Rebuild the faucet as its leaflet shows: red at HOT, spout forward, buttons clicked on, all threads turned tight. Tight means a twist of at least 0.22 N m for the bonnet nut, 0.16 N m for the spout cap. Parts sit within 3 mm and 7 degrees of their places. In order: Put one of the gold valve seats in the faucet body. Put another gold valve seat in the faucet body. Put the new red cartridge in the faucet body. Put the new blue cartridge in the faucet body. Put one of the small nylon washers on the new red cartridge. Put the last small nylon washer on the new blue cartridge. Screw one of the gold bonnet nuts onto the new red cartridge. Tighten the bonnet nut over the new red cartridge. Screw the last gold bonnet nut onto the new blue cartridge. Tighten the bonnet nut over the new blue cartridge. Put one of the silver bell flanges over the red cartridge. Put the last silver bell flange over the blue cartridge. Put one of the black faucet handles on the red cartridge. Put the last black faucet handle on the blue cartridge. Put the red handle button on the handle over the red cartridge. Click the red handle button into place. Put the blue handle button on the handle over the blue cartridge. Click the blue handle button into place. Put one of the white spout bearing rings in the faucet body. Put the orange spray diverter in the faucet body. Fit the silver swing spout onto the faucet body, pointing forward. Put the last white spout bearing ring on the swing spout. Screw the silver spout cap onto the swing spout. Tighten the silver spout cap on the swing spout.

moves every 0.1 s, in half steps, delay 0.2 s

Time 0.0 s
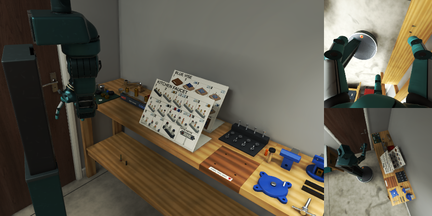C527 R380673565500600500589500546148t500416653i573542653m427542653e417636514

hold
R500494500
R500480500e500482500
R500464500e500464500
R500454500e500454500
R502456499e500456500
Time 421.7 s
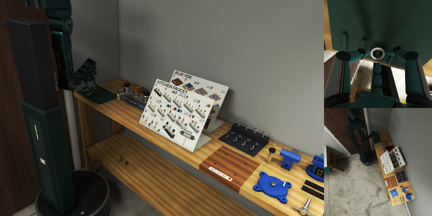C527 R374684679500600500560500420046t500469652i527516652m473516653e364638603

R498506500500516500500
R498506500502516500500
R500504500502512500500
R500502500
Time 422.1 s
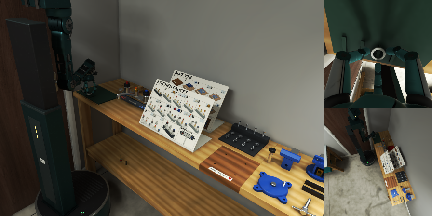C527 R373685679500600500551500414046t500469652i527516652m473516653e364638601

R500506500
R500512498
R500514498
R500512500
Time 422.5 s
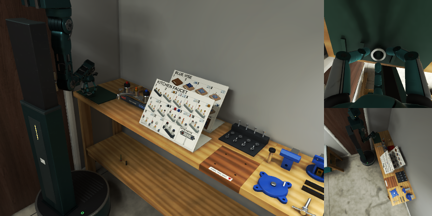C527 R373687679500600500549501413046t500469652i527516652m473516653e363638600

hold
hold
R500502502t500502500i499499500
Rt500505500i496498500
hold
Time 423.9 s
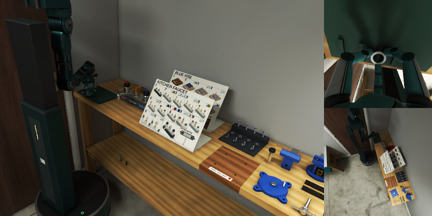C527 R373688679500600500549500413036t500477652i521512652m473516652e363638600

Rt500506498
Ri493496497
Rm508495497
Ri492496497
R500492500
R500484500
R504474500
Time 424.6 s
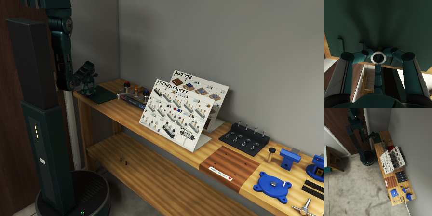C527 R373688679500600500549500413035t500477652i521512652m473515652e363638600

R508466500498502500500
R528462505498508500500
R553464509500516500500
R575462512500522500500
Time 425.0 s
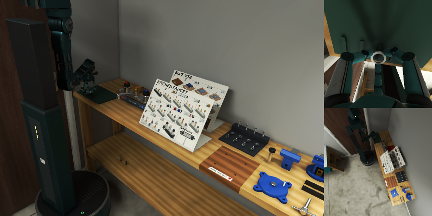C527 R374682679500600500548500413035t500477652i521512652m473515652e364638602

R585458512500526500500
R574462506500522498500
R558470501500516498500t500507497i491495496m510494497
R554470499500516500500
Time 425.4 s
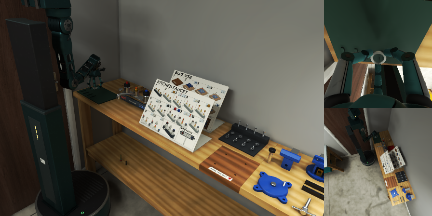C527 R390674681499600501533501406035t500477652i521512652m473515652e367638610

R562468497498518500500
R562468495498518498500
R558472495500514498500
R554472493500514500500
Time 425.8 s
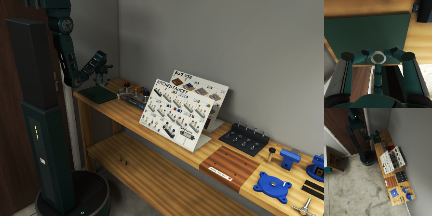C527 R402667680500600500522500402035t500478652i521512652m473515652e372637615

R555470489500514500500
R567462482500518500500
R583454478500522498500
R595454471498524498500
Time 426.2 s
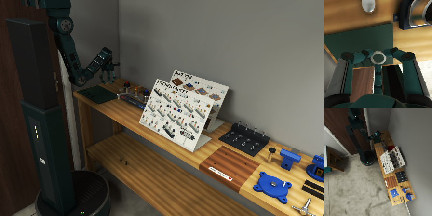C527 R414661678499600500511500401035t500478652i521512652m473515652e379636619

R598460465498524500500
R598472461500524500500
R594482459500522500500
R578492462500518498500
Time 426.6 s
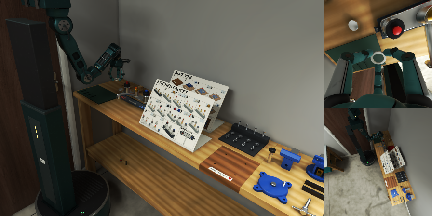C527 R434652672500600500494500400035t500478652i521512652m473515652e391632623

R562500469500514498500
R562506467498514498500
R572510460498516500500
R574518458500516500500
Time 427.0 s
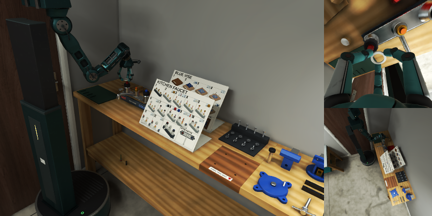C527 R450651664500600500481500402035t500478652i521512652m473515652e399630622

R568522460500514498500
R545526474500510498500
R521528487
R504520496
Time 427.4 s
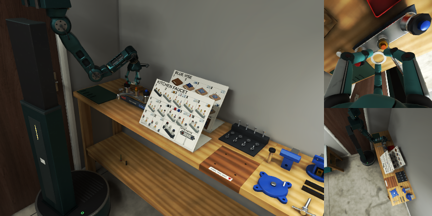C527 R465655656500600500470500405035t500478652i521512652m473515652e405627619

R500508500
hold
hold
R500510500
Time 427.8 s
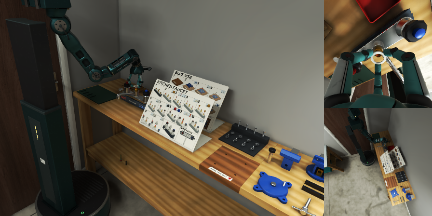C527 R466658655500600500469500405035t500478652i521512652m473515652e404628619

R500520500
R498522500
R498518500
R500518500
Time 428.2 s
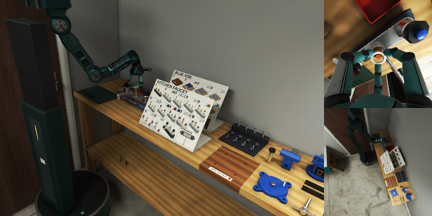C527 R467661655500600500469500405035t500478652i521512652m473515652e403628618

R500518500
R500518500t500508497i491494496m511493496
R498518500
Rt500506498i492495497m509495497
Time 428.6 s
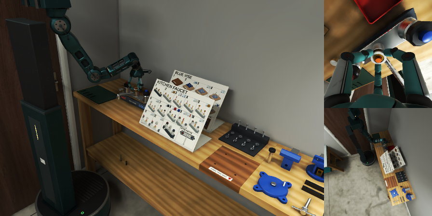C527 R467665655500600500469500405035t500477652i521512651m474515652e402629618

Ri492495497
R498500500t500507498i491494497m509494497
Rt500508497i490494496m510494496
Rt500506498i493495497m508495498
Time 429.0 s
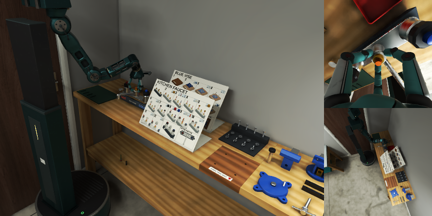C527 R467666655500600500469500405035t500477652i521512652m474515652e402629618

Rt500502499i497498499m503498499
Rt500499500i501500500m499500500
Rt500498500i501501500m499501500
Rt500498500i502501500m498501500
Rt500498500i502501500m498501500
Rt500494500i504502500m496502500
Rt500493500i504503500m498501500
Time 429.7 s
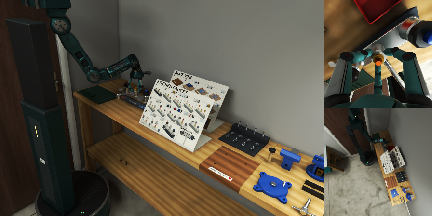C527 R466666655500600500469500405040t500475652i524514652m472516652e402629618

Rm499500500
Rm502499500
hold
hold
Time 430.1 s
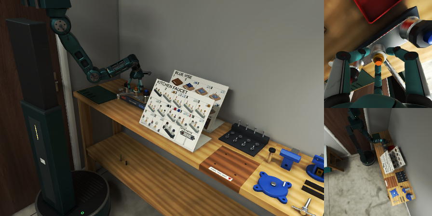C527 R466666655500600500469500405049t500468652i528516652m470517652e402629618

R500486500
R500470502
R496452506
R491446513500498500500t500499500i501500500
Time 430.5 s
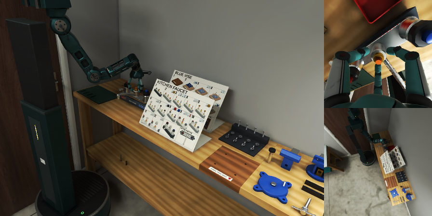C527 R466663655500600500469500405048t500468652i528516652m471516652e402629618

R478448531500492500500
R461458552500484500500
R446472571500478500500
R438484581500474500500
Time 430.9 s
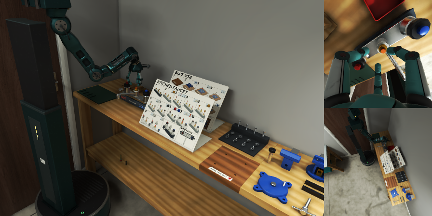C527 R462653661500600500475500403049t500467652i529516652m472516652e404627622

R435492588500474502500
R435500588500474502500
R434510586500474500500
R436520586500476500500
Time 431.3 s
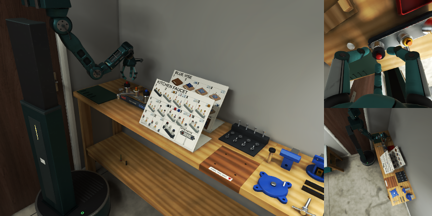C527 R448651679500600500494500400049t500467652i529517652m472516652e400627629

R436532584502476500500
R442542579502478500500
R451556563502482502500
R466568544502488500500
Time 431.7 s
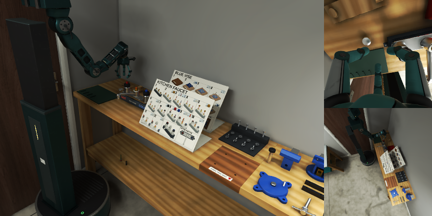C527 R435657697500600500511500401049t500467652i529517652m472516652e395627636

R483582523500494500500
R494586508
R500570500
R500546498502500500500
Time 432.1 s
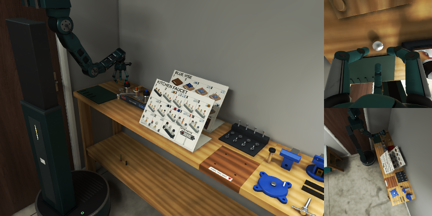C527 R430674703500600499517499401049t500467652i529517652m472516652e391628637

R500524498
R500514498
R500506500
R500504500
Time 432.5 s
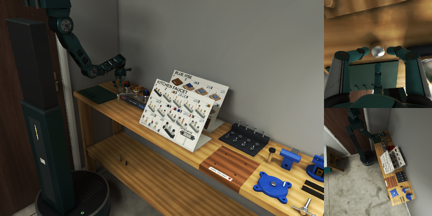C527 R430681703500600500517500401049t500467652i529517652m472516652e391629635

hold
hold
hold
R500510500
R500520500
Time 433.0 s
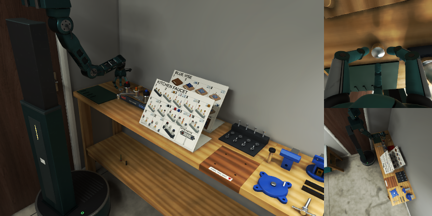C527 R430681703500600500517500401049t500467652i529517652m472516652e391629635

R500530502
R500532502
R500526502
R500516500
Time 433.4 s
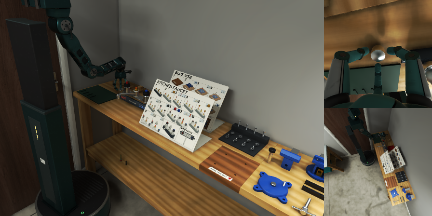C527 R430687703500600500517500401049t500467652i529517652m472516652e391629635

R500508500
hold
hold
Rt500502500i498499500m502499500
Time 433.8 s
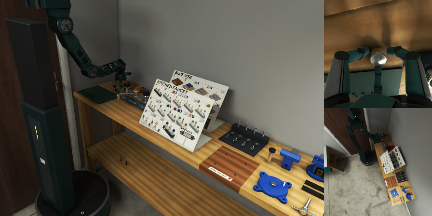C527 R430689703500600500517500401049t500467652i529517652m472516652e391629636

Rt500505500i496498500m504498500
Rm504498500
Rt500504500i496498500m504498500
Rt500504500i496498500m504498500
Rt500504500i496498500m502499500
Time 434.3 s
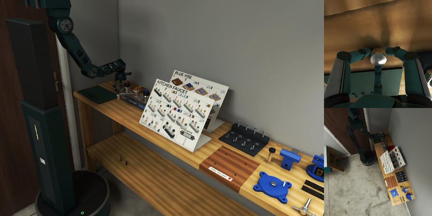C527 R430689703500600500517500401041t500472652i525514652m475514653e391629636

Rt500504500i496498500m499500500
Rt500502500i501500500
Rt500505498i492496497m509495497
Rt500510496i486492494m516491494
Rt500509496m514492494
Rt500510496i485492493m514492494
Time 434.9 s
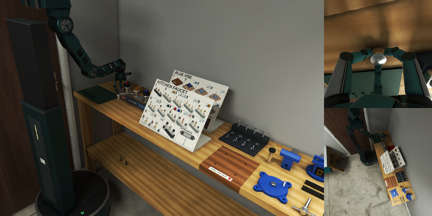C527 R430689703500600500517500401035t500475652i523513652m477513652e391629636

Rt500511496m514492494
Ri485491493m515491494
Rt500511495m515491493
R500498500i484491492m516491492
R500486500t500512495
R500470500i483490492m517490492
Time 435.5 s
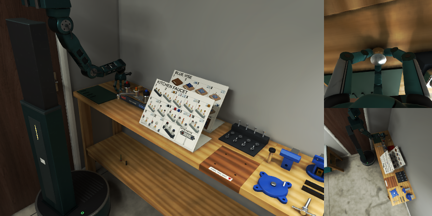C527 R430689703500600500517500401033t500476652i522513652m478513652e391629636

R500448500
R500430498t500513494i482489491m518490491
R500416500t500515494i480488490m520489490
R500414500
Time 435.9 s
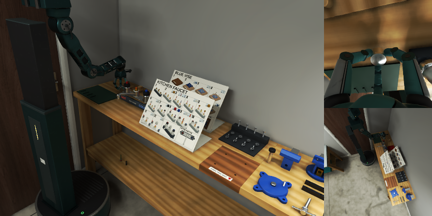C527 R430679703500600500517500401033t500476652i522513652m478513652e391629636

R502418498
R507426490
R521442473500508500500
R534456454500514500500
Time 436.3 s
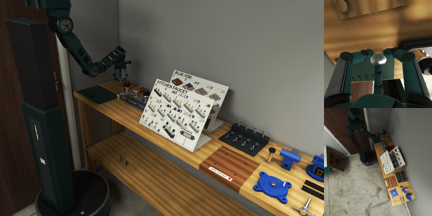C527 R431662702500600500517500401033t500476652i522513652m478513652e393627638

R547464435500518502500
R554468425500520502500
R558472419498522500500
R560476419498524500500
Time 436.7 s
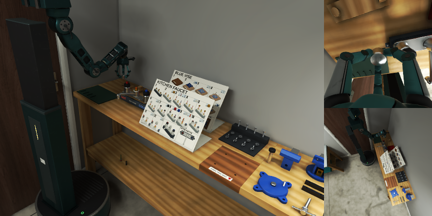C527 R440654690500600501505501400033t500476652i522513652m478513652e397627633

R560482419498524500500
R560492417500524500500
R560502417500524500500i481488490
R560510419498524500500i481487490
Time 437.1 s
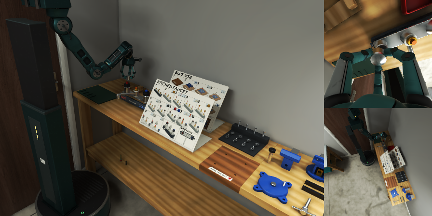C527 R453650672500600501487501401033t500476652i522513652m478513652e402627626

R552514427498522498500i481487490
R541514442500518498500i481487490
R526516463500512500500i481487489
R513518481i481487489m520489490
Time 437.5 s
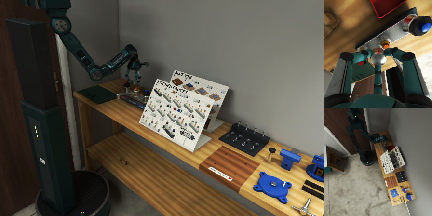C527 R464653657500600501472501404033t500476652i522513652m478513652e405627620

Ri481487490m520489490
R500504500498500498500i481487490m520489490
Ri481487490m520489490
Ri481487490m520489490
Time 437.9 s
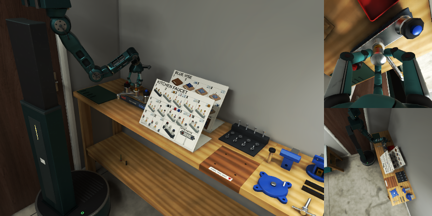C527 R465655655500600500469500405033t500476652i522513652m478513652e405627619

R500500500i481487490m520489490
R500510500i481487490m520489490
R500520500i481487490m520489490
R498522500i481487490m520489490
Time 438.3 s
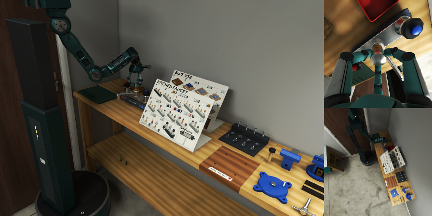C527 R466656655500600500469500405033t500476652i522513652m478513652e404628619

R500518500i481487490m520489490
R500514500i481487490m520489490
R500512500i481487490m520489490
R498510500i481487490m520489490
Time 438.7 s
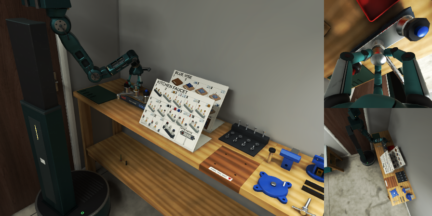C527 R466660655500600500469500405033t500476652i522513652m478513652e403628618

R498506500i481487490m520489490
Ri481487490m520489490
Ri481487490m520489490
R496502500500506500500t500514494i482487491m519490491
R496502500500532500500i483487491m518490491
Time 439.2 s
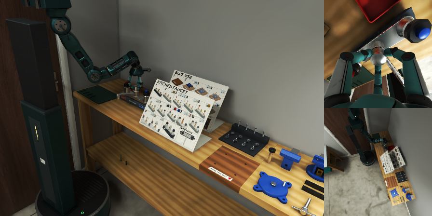C527 R466661655501600500469500405033t500476652i522513652m478513652e402629618

R496502500500560502500t500513494i484488491m517491492
R496500500500576502500i484488491m517491492
R496502500500574500500t500509496i488491494m513493495
R496502500500548498500t500503499i496497499m504498499
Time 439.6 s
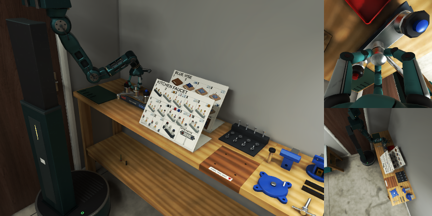C527 R466661655500600500444500417033t500476652i522513652m478513652e399630619

Rt500499500i501500500m499500500
R496502502500504500500t500499500
Rt500499500i501501500m498501500
Rt500499500i502501500m498501500
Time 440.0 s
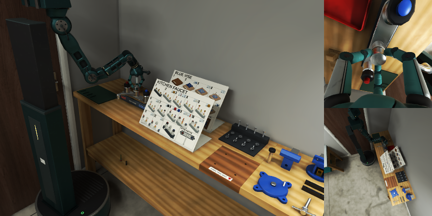C527 R466661655501600500423501436036t500474652i523513652m477513652e397631619

Rt500498500m497501500
Ri502501500
Ri501500500
Rt500499500
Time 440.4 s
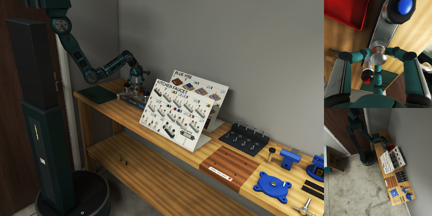C527 R465661655500600500423500437041t500472652i525515652m475514652e397631619

R502498500500492500500t500499500
R500500498500454500500t500499500
R500500498500412500500t500499500
R500500500500390500500
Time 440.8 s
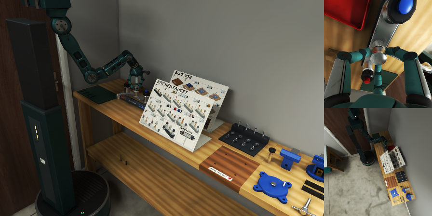C527 R465661655500600500426500432043t500471652i526515653m474515652e398631619

R502498500500386500500
R502500500500386500500
R502498502500394502500t500502500i497499500m502499500
R502498502500434502500i497498499m503498499
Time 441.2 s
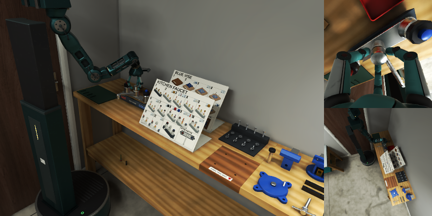C527 R465661654500600500496500400043t500470652i526515653m474515652e407626618

R502498500502484500500t500506498i492495497m508495497
R500500498500544500500t500510496i486492494m513493494
R500500498500588500500t500511495i484491493m515491493
R498498500500610500500t500510496i486492494
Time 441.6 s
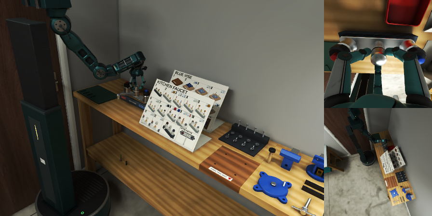C527 R466661655500600500530500405037t500474651i523513652m477513651e410624619

R498498502500614500500m513492494
R498498502500614498500
R498498502500606498500t500507498i490494496m510494496
R498498502500566498500t500502499i496498499m503498499
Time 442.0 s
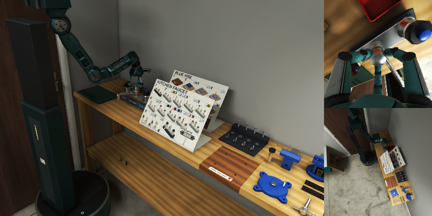C527 R466661655499600500454499411034t500475651i522513651m478513651e400630618

R498498502500516498500t500499500i501500500m499500500
R498498502500458500500t500499500m499501500
R498500500500412500500
R502500500500390500500
